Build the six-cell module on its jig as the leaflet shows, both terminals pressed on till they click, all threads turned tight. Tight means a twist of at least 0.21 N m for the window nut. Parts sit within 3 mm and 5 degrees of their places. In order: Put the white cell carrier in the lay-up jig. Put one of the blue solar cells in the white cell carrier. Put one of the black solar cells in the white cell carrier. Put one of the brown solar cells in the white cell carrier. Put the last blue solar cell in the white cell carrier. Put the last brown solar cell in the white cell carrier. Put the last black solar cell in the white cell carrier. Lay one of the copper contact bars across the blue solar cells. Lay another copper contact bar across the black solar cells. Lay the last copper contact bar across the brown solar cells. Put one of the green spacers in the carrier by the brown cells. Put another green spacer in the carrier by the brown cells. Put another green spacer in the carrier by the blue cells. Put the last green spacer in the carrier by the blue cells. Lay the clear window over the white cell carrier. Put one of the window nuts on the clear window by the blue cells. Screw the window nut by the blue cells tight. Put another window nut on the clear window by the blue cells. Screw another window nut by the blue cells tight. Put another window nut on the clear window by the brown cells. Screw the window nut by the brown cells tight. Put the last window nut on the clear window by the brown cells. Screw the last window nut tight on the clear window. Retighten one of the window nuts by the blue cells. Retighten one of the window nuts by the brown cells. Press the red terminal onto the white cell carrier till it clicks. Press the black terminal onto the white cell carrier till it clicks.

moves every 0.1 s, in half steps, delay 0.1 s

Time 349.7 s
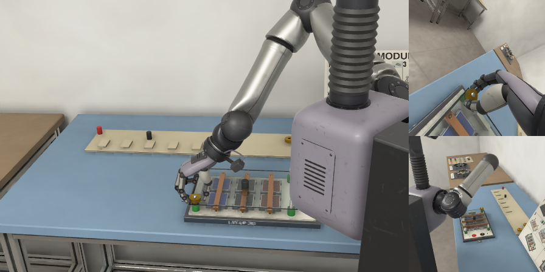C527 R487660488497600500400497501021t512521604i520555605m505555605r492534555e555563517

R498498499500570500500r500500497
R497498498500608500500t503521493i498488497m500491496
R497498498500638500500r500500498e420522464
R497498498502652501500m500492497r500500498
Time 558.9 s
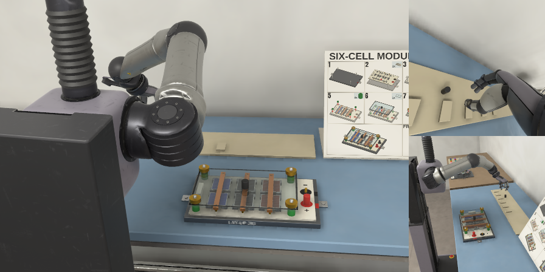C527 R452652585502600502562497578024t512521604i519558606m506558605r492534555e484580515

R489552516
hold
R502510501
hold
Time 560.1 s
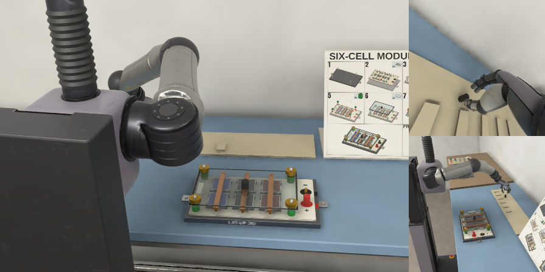C527 R450660589502600503555496583024t512521604i519558606m506558605r492534555e482585516

hold
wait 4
R499514497
R499530497
R499540497
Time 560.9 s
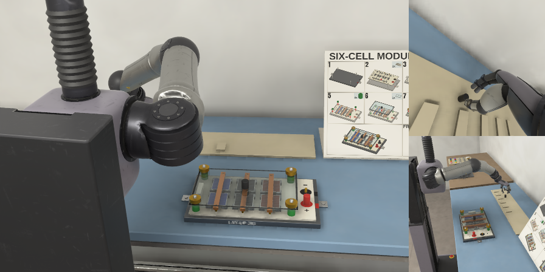C527 R450662589502600503555496583024t512521604i519558606m506558605r492534555e482586516

R498536499
R499524497
hold
hold
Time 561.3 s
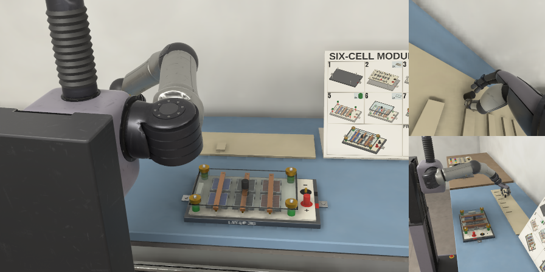C527 R450666589502600503555496583024t512521604i519558606m506558605r492534555e481589517

hold
hold
Rt500505500i501493500m500494500
hold
Rt500505500i500492499m499494499
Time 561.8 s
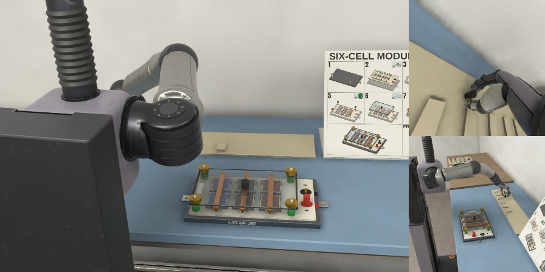C527 R450667588502600503555496583019t512523604i520554606m506555606r492534555e481589517

Rt500504500i500492499m499494499
Rt500504500m500495500
Rt501500500i500499500m500496500
Rt501505499i499497499m500500499
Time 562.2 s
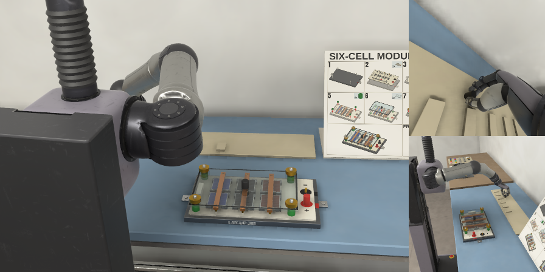C527 R450667589502600503555496583010t512526605i521548606m505549606r492534555e481589517

Rt501511497i498495498m500497498r500500498
Rt501514496i498493498
Rt501512496m500496498r500500497
Rt502512496i499492497m499495497
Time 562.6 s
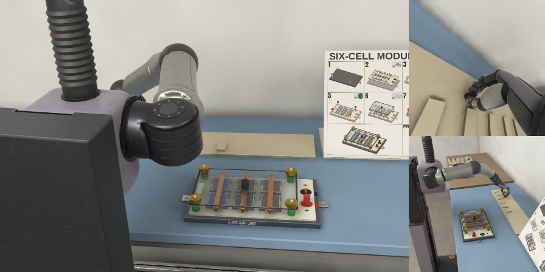C527 R450667589502600503555496583009t512527605i520549606m505549605r492534554e481589517

Rm499494498r500500498
Rr500500498
hold
Rr500500498
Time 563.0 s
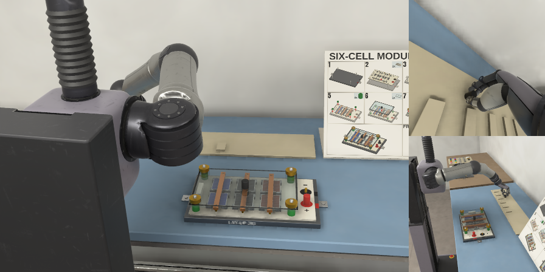C527 R450667588502600503555496583008t512527604i521547605m505548605r492534551e481589517

hold
Rt502513496r500501498
R500488500m500495497r500501498
R500466500t502514496m500494497
R503436495500504500500i498492497r500501499
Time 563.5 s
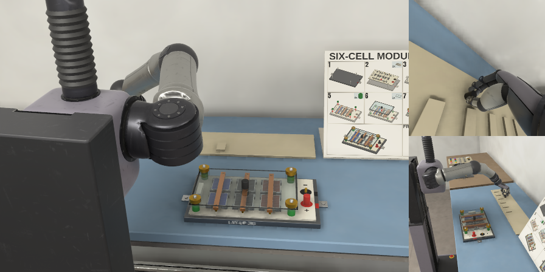C527 R450666589502600503555496583008t512527604i521547605m505548605r492535548e482588517

R511402488500510500500r500501499
R533396470500526500500
R564410442500548500500
R593442421498570499500t503515495i497492497
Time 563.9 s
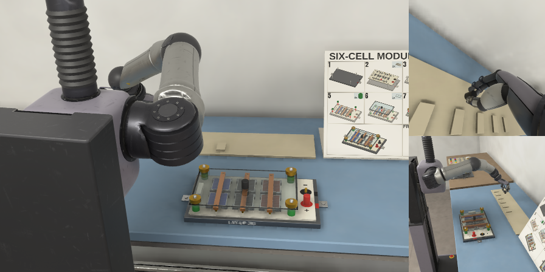C527 R453653586502600503561496579008t512527605i521547605m505548605r492536547e486578514

R612468405498584499500t503516494i497491497m500493497
R620486401498590499500
R622494397498592499500
R623498396498592499500
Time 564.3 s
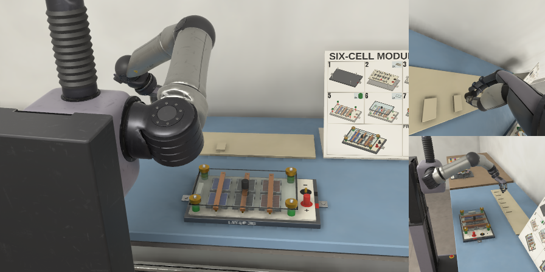C527 R469647573503600502588497546008t512528604i520548606m505548605r492536547e495571510

R623500396498594499500
R623500396498594499500
R623500396498594499500
R622500395498594499500
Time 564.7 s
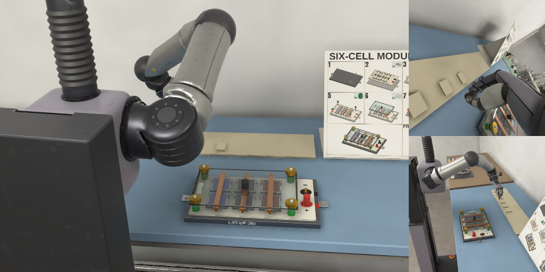C527 R489647557503600500600497499008t512528604i520548606m505548605r492536547e507568505

R623500393498594499500
R622500395498594499500
R622500395498594499500
R623500396498594499500
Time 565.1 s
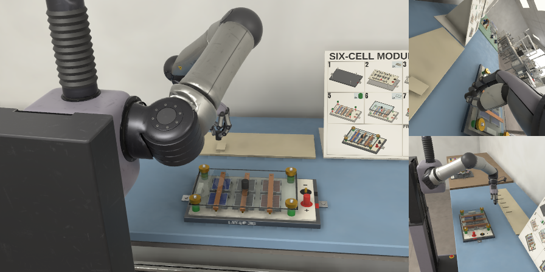C527 R508647541502600499587497451008t512528604i520548606m505548605r492536547e521567496

R623500396498592499500
R622500395498592499500
R621500396498592499500
R619500395498592499500
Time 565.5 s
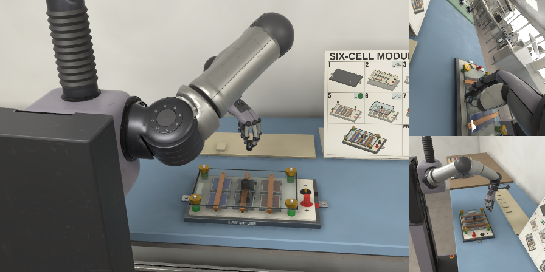C527 R527647525502600498553497415008t512528604i520548606m505548605r492536547e534568482

R621498396498592499500
R614506402500588500500
R604522409500580500500t501515495i498490496
R581540429500562500500
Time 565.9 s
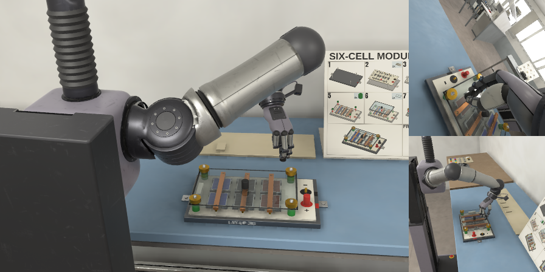C527 R548648507500600497501497400008t512528604i521548606m505548605r492536547e544573466

R548554455498538499500
R522552479
hold
hold
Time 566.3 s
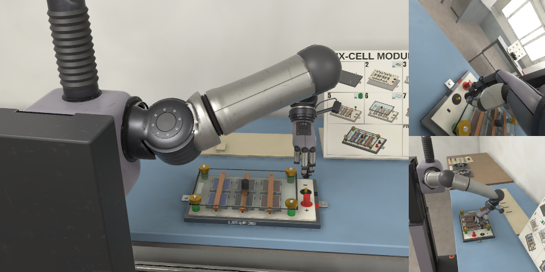C527 R554655502499600497485497401008t512528604i521547606m505548605r492536547e547578463

R497504501
hold
hold
hold
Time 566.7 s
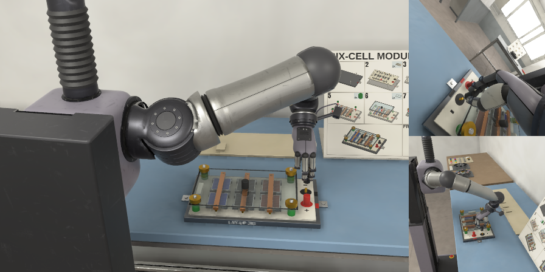C527 R554657502500600497485497401008t512528604i521547606m505548605r492536547e547578464

hold
R498498499
hold
hold
Rt503515495
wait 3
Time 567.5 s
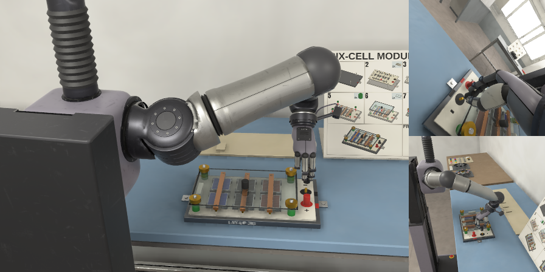C527 R554657501500600497485497401008t512528604i521547606m505548605r492536547e547578464

hold
R497498501
R496498502
hold
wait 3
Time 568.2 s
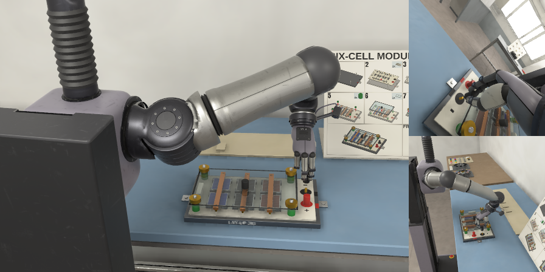C527 R554657502500600497485497401008t512528604i521547606m505548605r492536547e547578464

R496512499498500499500
R496522499
R496524499
R497518501
R498512499
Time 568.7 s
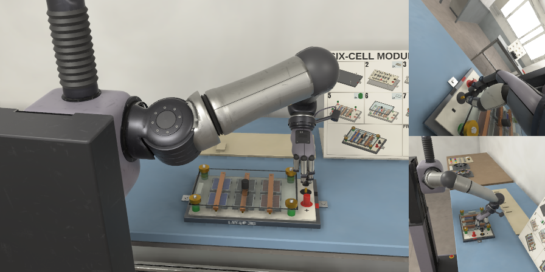C527 R554660502500600496485496401008t512528604i521547606m505548605r492536547e547579466

R498510499
R498512499
R498514499
R497514501
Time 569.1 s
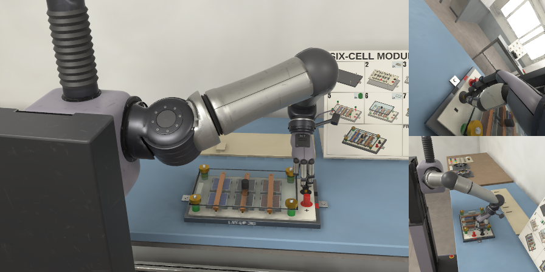C527 R554662502500600496485496401008t512528604i521547606m505548605r492536547e546580466

R497512501
hold
hold
hold
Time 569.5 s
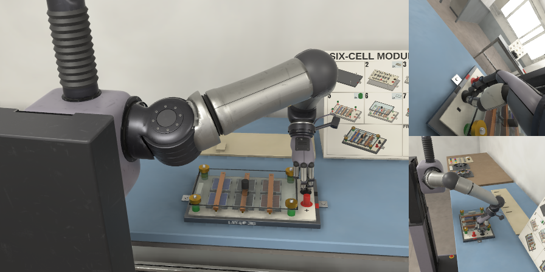C527 R554664502500600496485496401008t512528604i521547606m505548605r492536547e546580467

hold
R498502499
R498506499
R498510499
R497514501
hold
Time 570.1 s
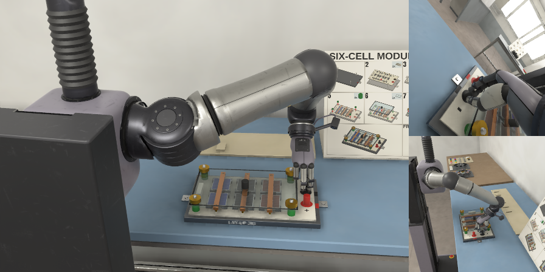C527 R554664502500600496485496401007t512528604i521547606m505548605r492536547e546581467

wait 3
R497506501
R497500501
R497496501
R497494501
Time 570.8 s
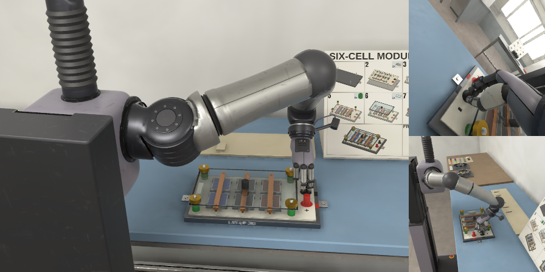C527 R554664502500600496485496401007t513528604i521547606m505548605r492536547e546581467

R497494501
R497494501
Ri497490496m500493496
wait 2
Rt501508498i498495498m500496498
Rt500501500i501500500m499500500
Rt500499500i500501500m500501500
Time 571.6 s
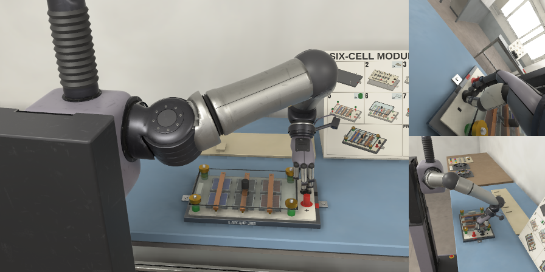C527 R554664502500600496485496401009t513527605i521549606m505549605r492536547e546580467

Rt500497500i500502500m500502500
Rt500496500i500503500m500503500
Rt500494500i500509499m500507500r500499502
Rt500497500i499508499r500499504
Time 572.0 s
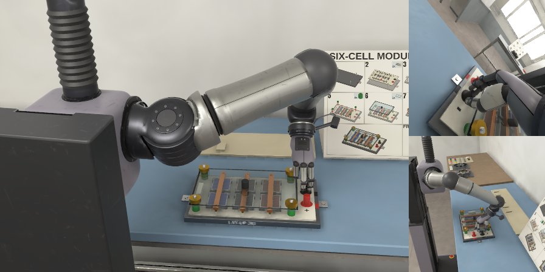C527 R554663502500600496485496401018t512523605i522553606m505553605r492536547e546580467

Ri499505500r500498505
Ri499501500r500499505
Ri499499500r500499504
Rr500500503
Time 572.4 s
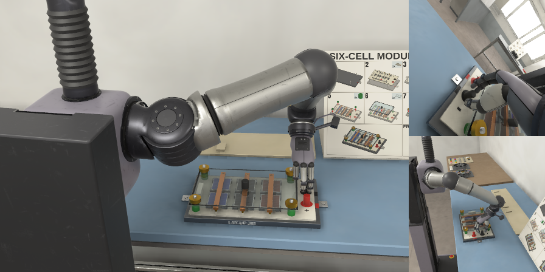C527 R554664502500600496485496401024t512521605i520558605m505557605r492534554e546580467

hold
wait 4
R498478499
R498454499
R497418498
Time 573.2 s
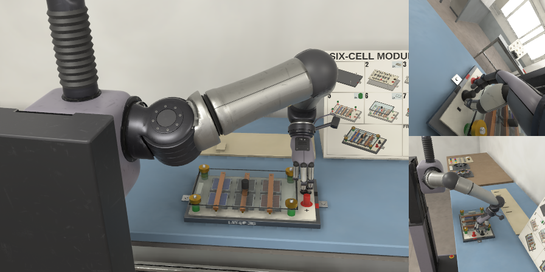C527 R554662502500600496485496401024t512521605i520557605m505557605r492534555e547579466

R497392493e497460462
R495376479e490440452
R492380463498500499500e481426450
R489410449e479430446
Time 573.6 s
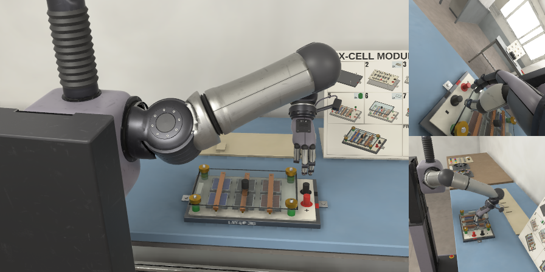C527 R554647500500600496485496401024t512521605i520557605m505557605r492534555e545571459

R489444442e481444450
R492476455e488468465
Re494484481
R497498491
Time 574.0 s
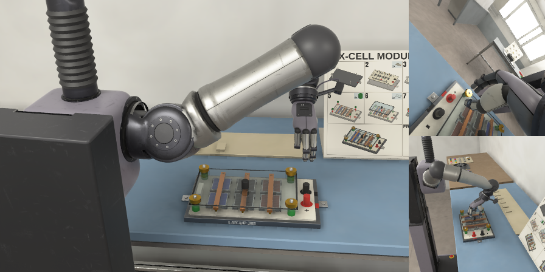C527 R553638493501600496485496401024t512521605i520557605m505557605r492534555e543564452

hold
hold
hold
hold
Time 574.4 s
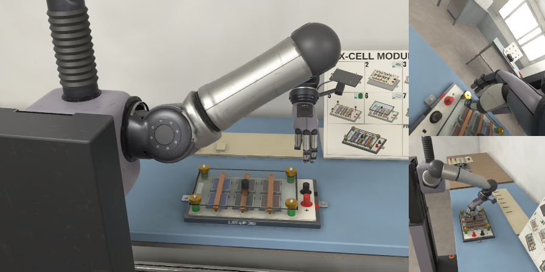C527 R552638492500600495485496401024t512521605i520557605m505557605r492534555e543564452

R498498499
hold
hold
hold
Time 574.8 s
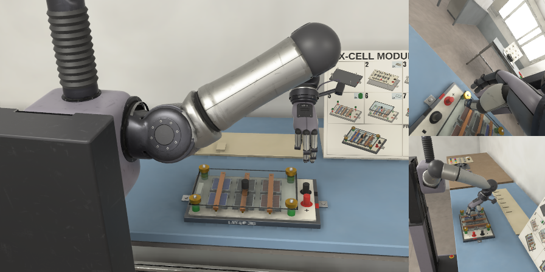C527 R553637492500600495485496401024t512521605i520557605m505557605r492534555e543564452

hold
hold
hold
hold
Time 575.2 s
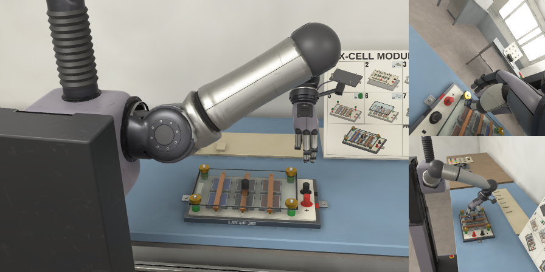C527 R553637492500600495485496401024t512521605i520557605m505557605r492534555e543564452

done
